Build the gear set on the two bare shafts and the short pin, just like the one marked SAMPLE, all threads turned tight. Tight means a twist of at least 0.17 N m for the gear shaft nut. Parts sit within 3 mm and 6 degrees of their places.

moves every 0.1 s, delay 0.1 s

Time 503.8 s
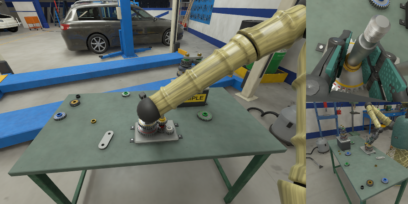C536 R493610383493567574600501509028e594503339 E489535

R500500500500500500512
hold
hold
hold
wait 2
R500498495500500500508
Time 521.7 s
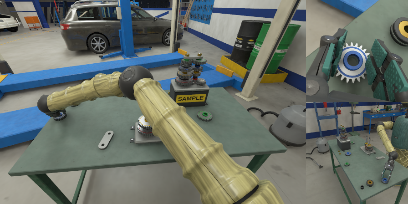C536 R352634416457567561582500558032e486554353 E489535

R500499500
R500494500
R501487500
R506477499500501500500
R512470497e514479503
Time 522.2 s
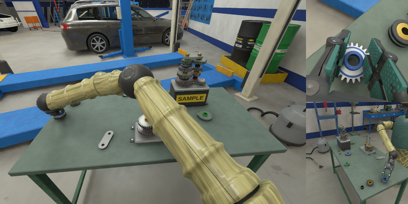C536 R353631416458567561582500557032e486552352 E489535

R523471495500502500500
R534476494500503500500
R545476491500504500500e538465507
R552474489500505500500e544463506
R556473489499506500500e545462503
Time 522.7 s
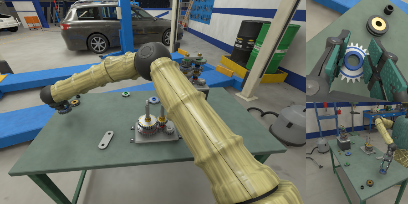C536 R370617413461566564585500553032e500537355 E489535

R556473489499506500500e546464501
R556473489500506499500e547466499
R557473489500506499500e546468496
R557473488499506500500e547469493
R557473488499506500500e548470491
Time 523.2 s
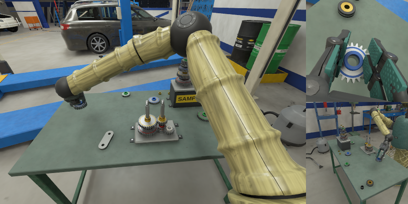C536 R400603406467566567590500544032e525517355 E489535

R557473489500506499500e548472490
R556473489500506499500e548474488
R556473489500506499500e548476486
R557473488500506500500e550478483
R557473488499506500500e551480481
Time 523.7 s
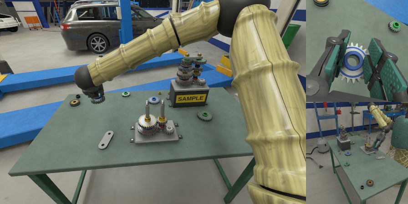C536 R430589400474566570594500534032e551503349 E489535

R557473489499506499500e550482480
R557475489500506499500e551484479
R558478488500506500500e551488478
R560482488500506500500e553492476
R561486488500506499500e553495476
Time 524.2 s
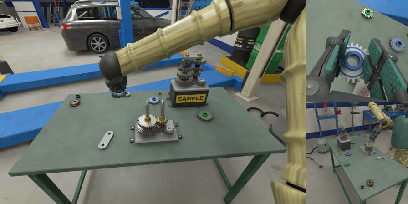C536 R461576394481567572597501525032e579494338 E489535

R561491487500506499500e553500476
R561494487500506500500e554504475
R562499487500507500500e553508475
R560502488499506499500e551512476
R551504489499505499500e544514479
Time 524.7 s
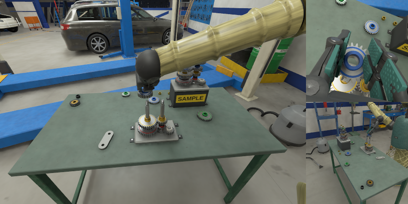C536 R494574387489566574599501514032e609495325 E489535

R541504491500505500500e536513483
R528503494
R517502496500502499500
R507501498
hold
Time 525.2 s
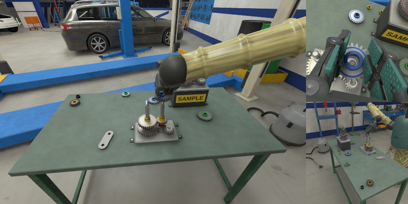C536 R511576383493567574600500509032e626502316 E489535

hold
hold
R501503502
R502508503
R502513502
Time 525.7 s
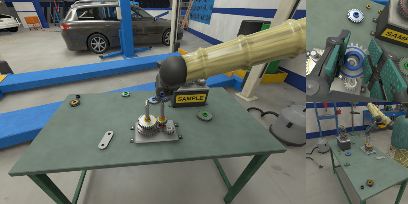C536 R511577384494567574600500509032e626502317 E489535

R501516500
R499518499e498508510
R499520499
R500528500
R500535499e494513517
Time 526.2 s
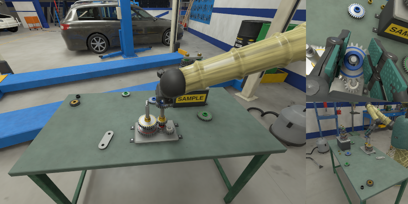C536 R511587384493567574600500509032e625505321 E489535

R500536499e493515519
R500530499
R500520499
R500512499
R500505499
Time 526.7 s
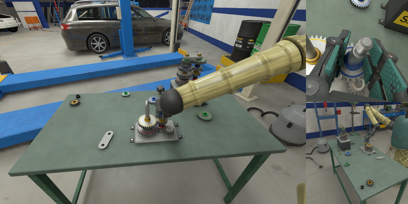C536 R511603384493567574600500509032e622511330 E489535

hold
hold
R500499500
R500499500500500500500
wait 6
R500500500500500500512
hold
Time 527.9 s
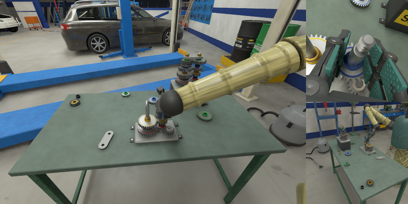C536 R511604384493567574600500509032e622512330 E489535

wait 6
R499499499
hold
R499500499
hold
hold
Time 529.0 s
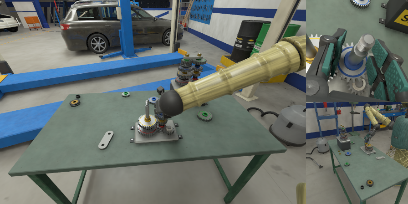C536 R511604384493567574600500509044e622512330 E489535

R500499499499500500507
R500497495
R501495489
R501490480
R502485475e505491488
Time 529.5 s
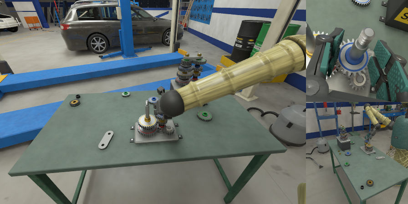C536 R512603381493567574600500509051e622511329 E489535

R501483481e505492488
R500483493e504492490
R498484510e501495494
R496485525e499498499
R495488541e495501504
